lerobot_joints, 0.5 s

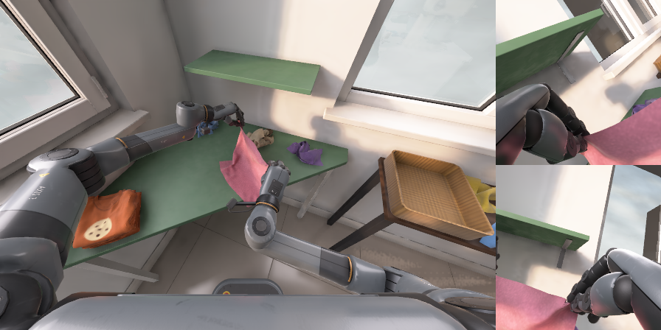R joints 10 31 -64 117 -69 -90 110, 475 -76 974, 84 -5 -54, 45 -49 75, 0, tips 16 49 123, 24 55 126, 6 50 125, -13 48 121. L joints 63 46 -76 65 -11 28 89, 713 32 975, 23 -51 -83, -46 69 -56, 0, tips 15 -43 123, 24 -51 125, 6 -51 127, -13 -47 121. Torso joints 657. Base. Head 0 50. Camera 127 0 1407, 64 0 -77, 0 -100 0
{"right_j1.pos": 10.4, "right_j2.pos": 30.7, "right_j3.pos": -64.4, "right_j4.pos": 117.1, "right_j5.pos": -69.1, "right_j6.pos": -90.3, "right_j7.pos": 110.4, "right_grip.pos": 0, "right_thumb_x.pos": 15.7, "right_thumb_y.pos": 48.5, "right_thumb_z.pos": 123.1, "right_index_x.pos": 24.2, "right_index_y.pos": 55.0, "right_index_z.pos": 126.0, "right_middle_x.pos": 5.6, "right_middle_y.pos": 50.3, "right_middle_z.pos": 125.0, "right_ring_x.pos": -12.6, "right_ring_y.pos": 47.5, "right_ring_z.pos": 121.3, "left_j1.pos": 62.7, "left_j2.pos": 46.2, "left_j3.pos": -76.0, "left_j4.pos": 64.6, "left_j5.pos": -10.7, "left_j6.pos": 28.4, "left_j7.pos": 88.5, "left_grip.pos": 0, "left_thumb_x.pos": 14.8, "left_thumb_y.pos": -43.1, "left_thumb_z.pos": 123.1, "left_index_x.pos": 23.8, "left_index_y.pos": -51.2, "left_index_z.pos": 125.1, "left_middle_x.pos": 5.6, "left_middle_y.pos": -51.3, "left_middle_z.pos": 126.8, "left_ring_x.pos": -12.6, "left_ring_y.pos": -47.4, "left_ring_z.pos": 121.2, "t1.pos": 657.1, "forward.pos": 0.0, "left.pos": 0.0, "turn_left.pos": 0.0, "pan.pos": 0.1, "tilt.pos": 50.5}

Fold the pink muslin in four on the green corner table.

{"right_j1.pos": 13.7, "right_j2.pos": 22.4, "right_j3.pos": -66.3, "right_j4.pos": 119.0, "right_j5.pos": -70.6, "right_j6.pos": -95.5, "right_j7.pos": 102.6, "right_grip.pos": 0, "right_thumb_x.pos": 20.5, "right_thumb_y.pos": 75.7, "right_thumb_z.pos": 110.2, "right_index_x.pos": 22.0, "right_index_y.pos": 34.0, "right_index_z.pos": 116.6, "right_middle_x.pos": 5.6, "right_middle_y.pos": 41.3, "right_middle_z.pos": 120.4, "right_ring_x.pos": -12.1, "right_ring_y.pos": 47.5, "right_ring_z.pos": 121.3, "left_j1.pos": 67.3, "left_j2.pos": 56.0, "left_j3.pos": -78.8, "left_j4.pos": 71.1, "left_j5.pos": -12.8, "left_j6.pos": 32.7, "left_j7.pos": 94.6, "left_grip.pos": 0, "left_thumb_x.pos": 20.8, "left_thumb_y.pos": -70.4, "left_thumb_z.pos": 109.3, "left_index_x.pos": 22.9, "left_index_y.pos": -33.7, "left_index_z.pos": 117.1, "left_middle_x.pos": 5.6, "left_middle_y.pos": -38.9, "left_middle_z.pos": 119.9, "left_ring_x.pos": -13.1, "left_ring_y.pos": -47.7, "left_ring_z.pos": 121.2, "t1.pos": 656.4, "forward.pos": -0.1, "left.pos": 0.0, "turn_left.pos": 0.0, "pan.pos": 0.1, "tilt.pos": 50.5}
